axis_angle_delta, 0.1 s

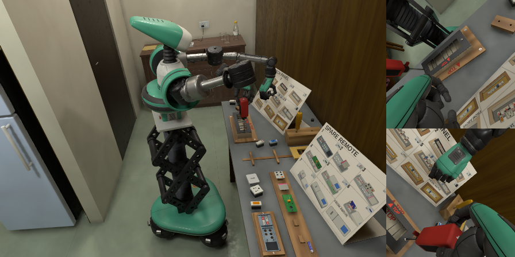R 374 -116 251, -1 -24 -97, 100 -5 0, 35, tips 19 18 124, 23 68 125, 7 68 125, -10 43 55, -22 42 51. L 585 -32 189, 44 -22 -87, 88 -8 47, 7, tips 17 -31 106, 18 -63 108, 7 -43 74, -10 -40 66, -21 -39 60. Base. Camera -162 -1321 993, 16 81 -56, 96 -26 -10

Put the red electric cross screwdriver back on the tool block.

right position: 0.1 0.1 0.7; rotation: 0.05 -0.15 0.99 3.3; gripper: 2.0; thumb: 1.0 4.9 -2.2; index: -0.2 -2.2 -0.8; middle: -0.1 -2.3 -1.0; ring: 0.0 -0.1 0.0; little: 0.0 0.0 0.0
left position: -0.1 0.0 0.0; gripper: 0.7; thumb: 0.0 0.0 0.0; index: 0.0 0.0 0.0; middle: 0.0 0.0 0.0; ring: 0.0 0.0 -0.1; little: 0.0 0.0 0.0
base: 0.0 0.0 0.0
